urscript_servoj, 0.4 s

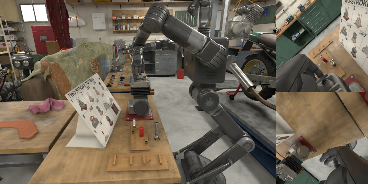R joints 105 70 -112 82 -32 88 -101, 412 -305 264, -26 97 0, 2 1 -100, 66, tips 15 6 124, 24 87 125, 6 88 126, -10 40 66, -21 39 59. L joints 125 6 -119 97 113 -101 165, 409 72 253, 1 0 -100, -4 -100 0, 3, tips 15 -33 125, 16 -59 127, 7 -44 74, -10 -40 66, -21 -39 59. Torso joints 296. Base. Camera 364 1035 499, 3 -94 -33, -100 -3 -2
servoj([1.8272, 1.2303, -1.9483, 1.4241, -0.5522, 1.5359, -1.7691]) # right
rq_move(79) # right
set_thumb([0.015, 0.006, 0.124]) # right
set_index([0.024, 0.087, 0.125]) # right
set_middle([0.006, 0.088, 0.126]) # right
set_ring([-0.010, 0.040, 0.066]) # right
set_little([-0.021, 0.039, 0.059]) # right
servoj([2.1848, 0.1008, -2.0693, 1.6952, 1.9650, -1.7549, 2.8786]) # left
rq_move(248) # left
set_thumb([0.015, -0.033, 0.125]) # left
set_index([0.016, -0.059, 0.127]) # left
set_middle([0.007, -0.044, 0.074]) # left
set_ring([-0.010, -0.040, 0.066]) # left
set_little([-0.021, -0.039, 0.059]) # left
set_torso([0.296])
set_base([0.000, 0.000, 0.0000])

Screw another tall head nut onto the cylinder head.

servoj([1.8278, 1.2306, -1.9482, 1.4252, -0.5523, 1.5352, -1.7683]) # right
set_thumb([0.014, 0.006, 0.125]) # right
set_middle([0.006, 0.088, 0.125]) # right
set_ring([-0.010, 0.040, 0.065]) # right
servoj([2.2221, 0.1780, -2.0426, 1.8981, 1.7320, -1.6419, 2.5955]) # left
rq_move(255) # left
set_thumb([0.017, -0.048, 0.119]) # left
set_index([0.019, -0.042, 0.120]) # left
set_middle([0.007, -0.044, 0.071]) # left
set_ring([-0.010, -0.040, 0.063]) # left
set_little([-0.021, -0.039, 0.056]) # left
set_base([0.000, 0.000, 0.0002])
